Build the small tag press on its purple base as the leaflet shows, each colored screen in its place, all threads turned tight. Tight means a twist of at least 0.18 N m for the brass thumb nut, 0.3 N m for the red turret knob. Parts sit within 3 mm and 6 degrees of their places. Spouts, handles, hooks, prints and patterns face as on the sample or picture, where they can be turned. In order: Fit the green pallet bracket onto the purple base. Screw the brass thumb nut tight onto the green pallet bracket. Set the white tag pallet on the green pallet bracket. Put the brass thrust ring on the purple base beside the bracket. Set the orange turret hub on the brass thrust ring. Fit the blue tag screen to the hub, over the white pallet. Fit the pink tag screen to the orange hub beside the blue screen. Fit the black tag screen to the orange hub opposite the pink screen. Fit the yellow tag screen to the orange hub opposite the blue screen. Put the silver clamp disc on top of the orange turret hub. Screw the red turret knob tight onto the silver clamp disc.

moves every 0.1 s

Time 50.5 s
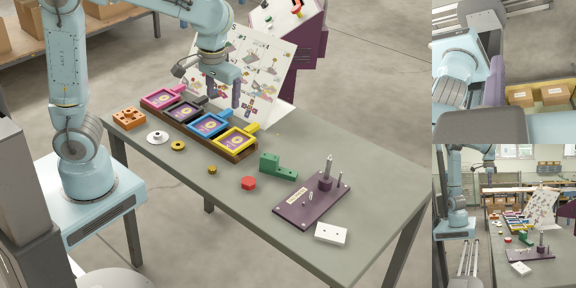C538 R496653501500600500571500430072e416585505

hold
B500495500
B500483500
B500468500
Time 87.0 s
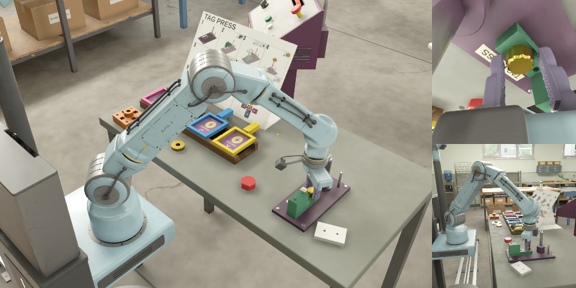C538 R564727494500600499536500407034e496631488

R493500495500443500500
R495500494500446500483e498499477
R498500496500466500500
R502500497500490500500
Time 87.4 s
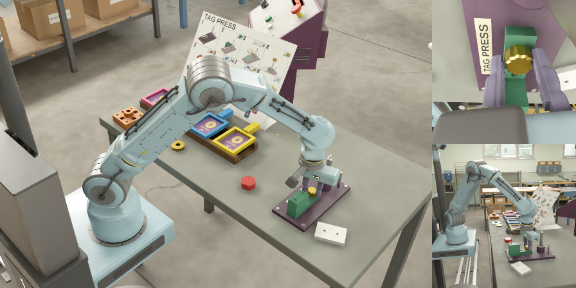C538 R562727492500600499589499454026e495631479

R502500502500519500500
R504500504500544500500
R505500505500555500500
R506500504500558500500
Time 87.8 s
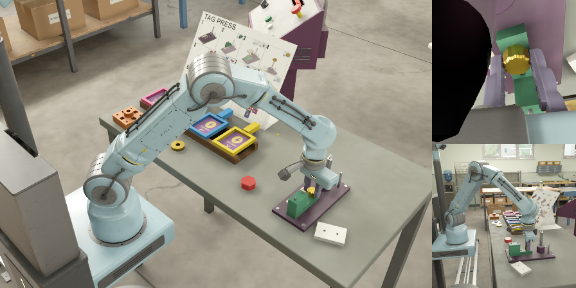C538 R564727493500600499554500416025e496631485

R507500502500560500500
R507500501500559500500
R507500500500560500500
R507500498500559500500
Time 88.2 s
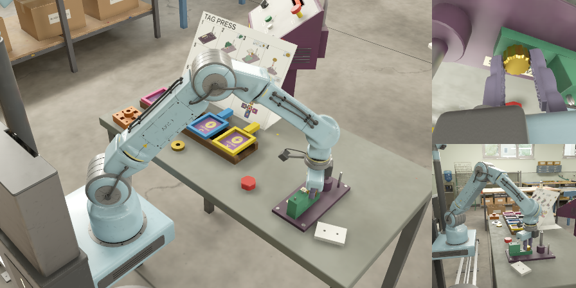C538 R566727494499600500468499405025e497633493

R506500497500559500500
R505500496500559500500
R504500495500559500500
R503500494499558500510
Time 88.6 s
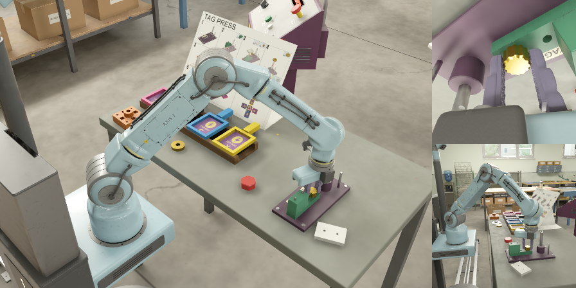C538 R568727492499600500406499467025e498636501

R501500496499539500508
R501500499500515500500
R500500499500503500500
hold
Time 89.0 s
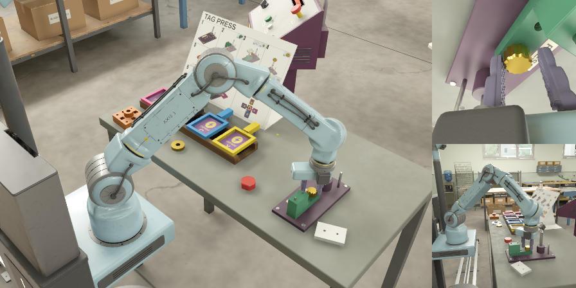C538 R569727491499600500400499501034e499637504

hold
hold
R501500503500476500500
R501500506500452500500
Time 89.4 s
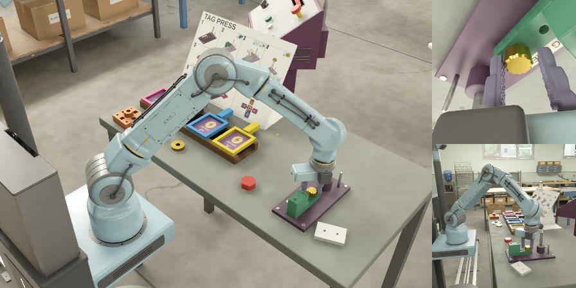C538 R569728491499600500403499476034e499636503

R499500507500445500500e499494481
R497500507500445500500
R495500505500445500500
R493500504500444500500
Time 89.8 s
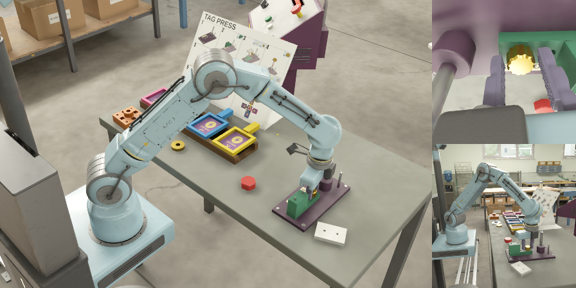C538 R567728494500600499454499411034e498634495

R493499503500444500500
R492500501500445501500
R492500499500445500500
R493500498500444500500
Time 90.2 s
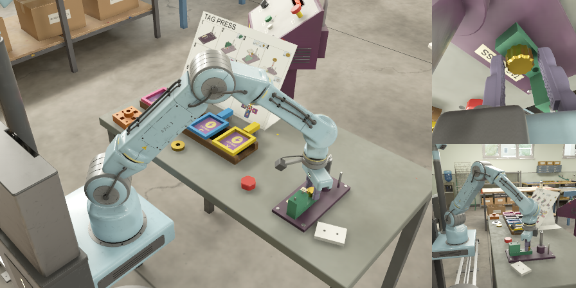C538 R564727494500600499536499407034e496632488

R493500497500444500500
R494500495500445500500
R495500493500444500500
R497500493500445501500
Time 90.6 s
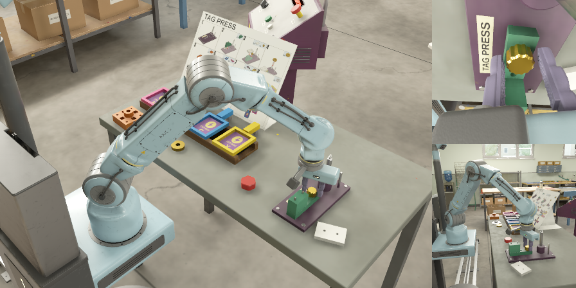C538 R562727492500600499590499457034e495631480

R499500493500446501500
R500500493500449500484
R501500495500467500500
R502500499500490500500
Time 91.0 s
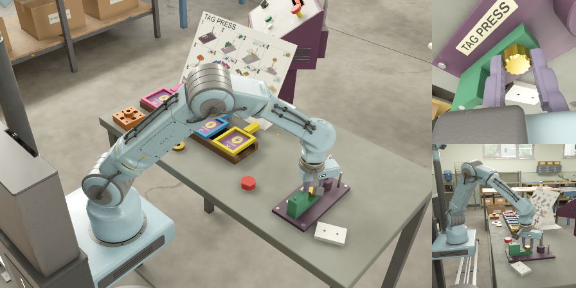C538 R562727490500600499597500525026e495632473

R500500503500519500500e501501503
R500500505500543500500
R501500506500553500500
R502500506500555500500
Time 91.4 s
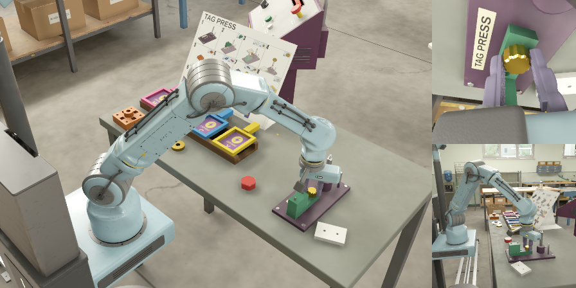C538 R562727492500600499593500464026e495631477

R504500506500554500500
R505500505500555499500
R505500504500554499500
R506500503500554499500
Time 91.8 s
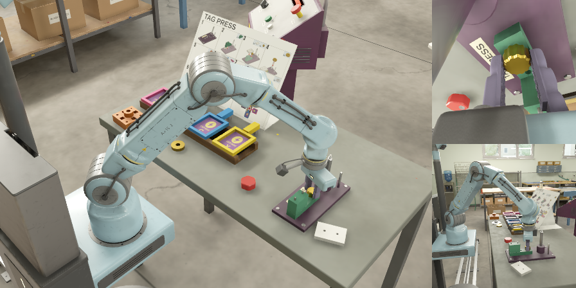C538 R564727494500600500536500407026e496631485

R507500502500554500500
R507500500499554500500
R507500499499554500500
R506500498499555500500
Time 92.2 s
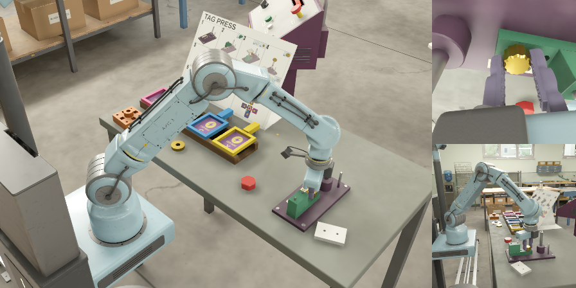C538 R567727493499600500455500411026e497633493

R505500497499554500500
R505500496499552500500
R503500497499541500500
R502500498500528500500
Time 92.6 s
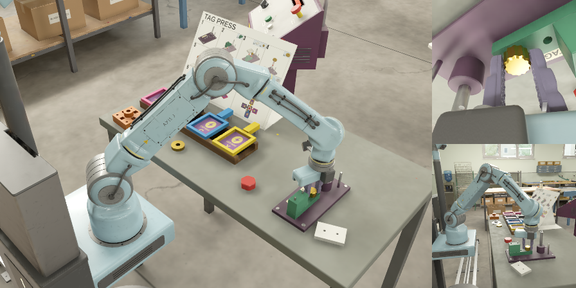C538 R568727492499600499409499459026e498635500

R501500500500515500500
hold
hold
R501500499500520500500
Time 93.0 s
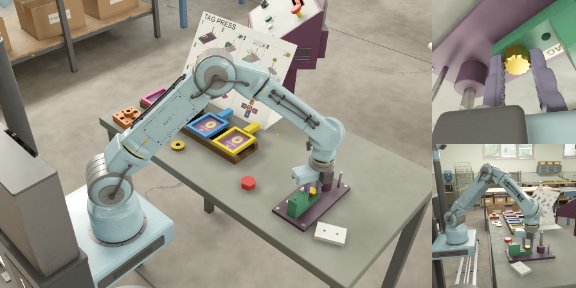C538 R568727491499600499405499470026e498636501

R501500497500537500500
R500500498500527500500
R500500499500510500500
hold
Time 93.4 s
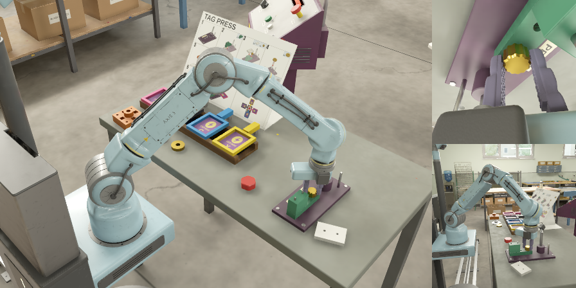C538 R569727491500600500400500501026e498637504

hold
R501500500500499500510
R501500500500499500509
hold
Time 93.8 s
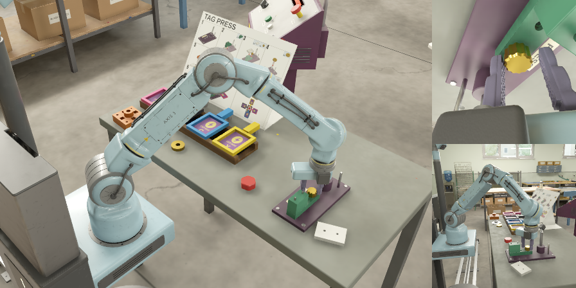C538 R569727491500600500400500501035e498637504

hold
hold
hold
R501493500
R502484500500501500500
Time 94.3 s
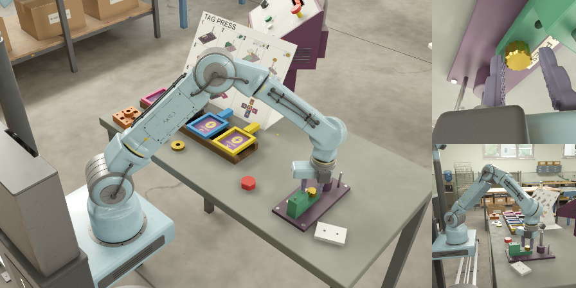C538 R569725491500600500400500501035e498636504

R502475499499507500500
R501470497500513500500
R501473490500521500500
R501480482500528500536
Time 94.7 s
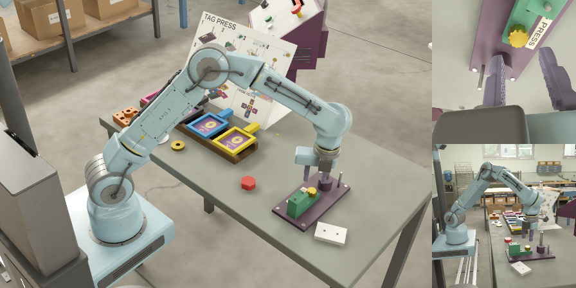C538 R570713487499600499403500526035e495633504

R501489478500531500500
R501493475500532500500e504501494
R501497472500532500500
R501500471500531500500
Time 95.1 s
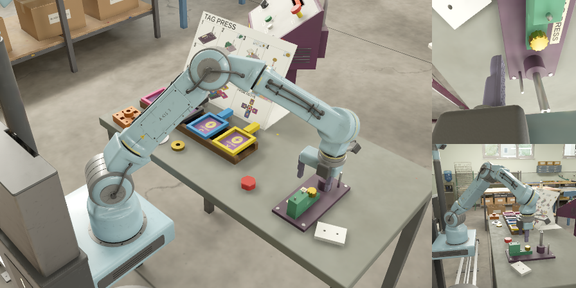C538 R570711476499600500427500569071e497634502

R501503471500531500500
R501505470500531500500
R501507471500531500500
R501510473500531500500
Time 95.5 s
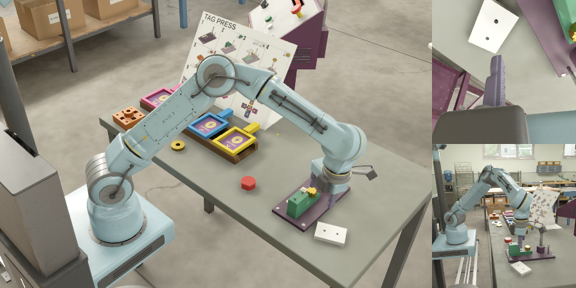C538 R570713463499600500467499595071e501638500

R501514475500531499500
R501518477500531499500
R501524481500531500500
R501529486499530500500
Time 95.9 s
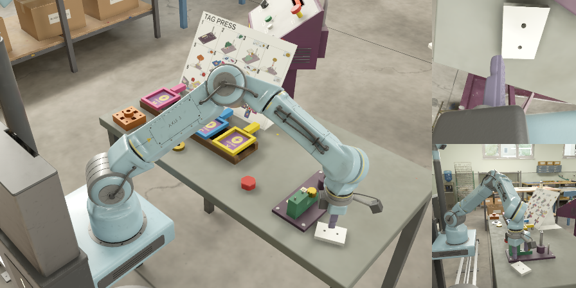C538 R571722454499600500515500599071e507645500

R500527492499523500500
R500520497500515500500
R500510499500507500500
R500504500500502500500
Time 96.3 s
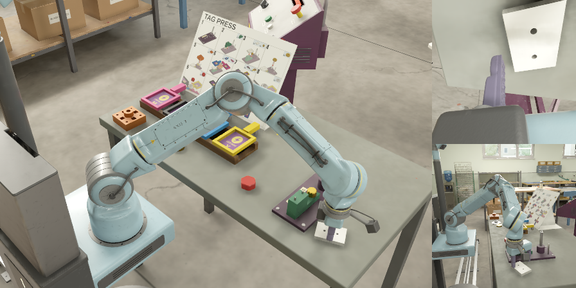C538 R571730452499600500534500594071e511651501

hold
hold
R500506501
R501512502500500500490
R501514503
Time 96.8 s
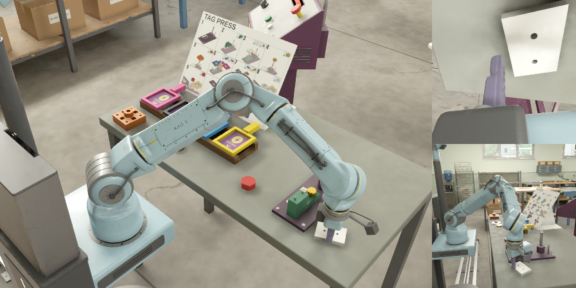C538 R571732453499600500534500594068e512653502

R501513503
R501508502
hold
hold
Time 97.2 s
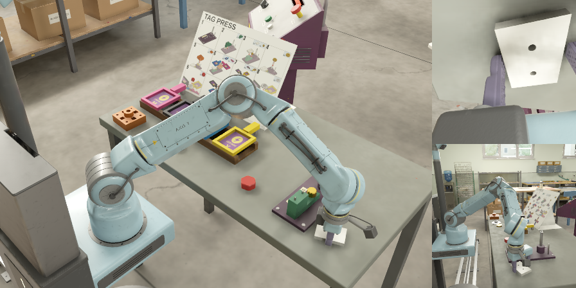C538 R571736453499600500534500594061e513654502

R500499500499500499483
R500500500
R500500500500500500500
hold
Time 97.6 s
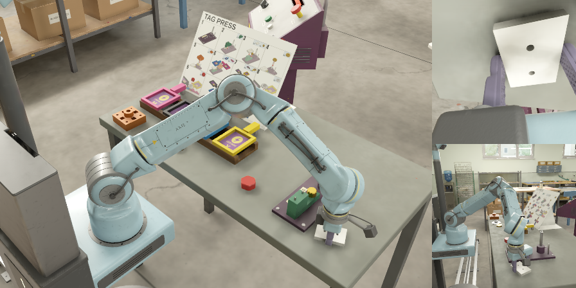C538 R571736453500600499534501594053e513654503

hold
hold
hold
hold
R499491500500498500500
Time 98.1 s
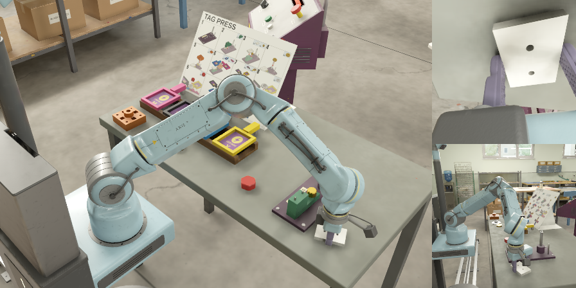C538 R571735453500600499534501594052e513654503

R499479501500495500500
R497465505500485500500
R495457509500474501500
R490458515500469500500
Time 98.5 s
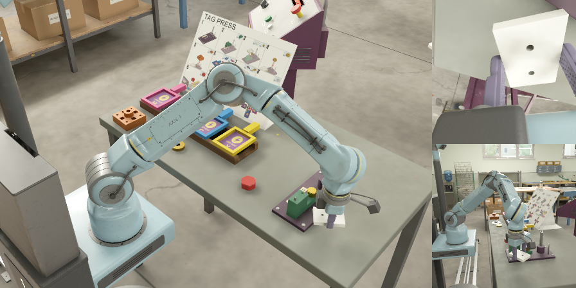C538 R569719456500600499505501600052e507645502

R486467521500467500500
R483477526500467501500
R482484527500467501500
R483491527500466500500
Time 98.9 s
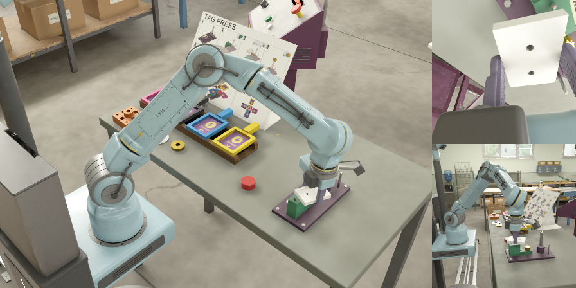C538 R562710468500600499455501589052e495633503

R484498524500467500500
R490508515500476501500
R496514507500486501500
R499511503500494500500
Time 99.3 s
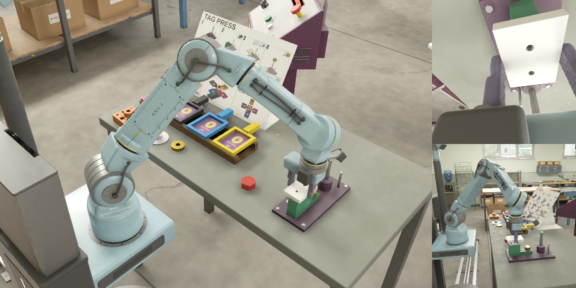C538 R558714474500600499429501571052e490628504

hold
hold
hold
R500503500501500500500
R500507500
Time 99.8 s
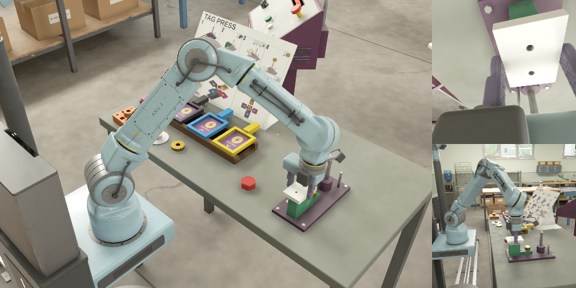C538 R558714474500600500429500571052e490629504

R500508500
R500507500
R499506500
R500506500
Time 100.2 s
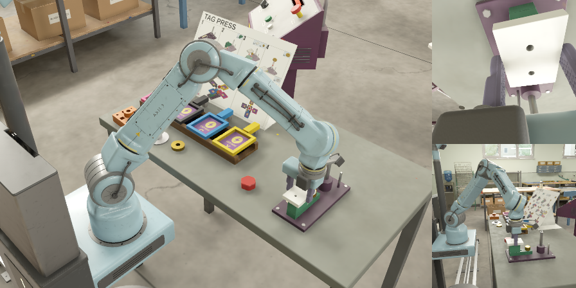C538 R558718474500600500429500571052e491630504

hold
R500501500
hold
hold
R500501500500500500514
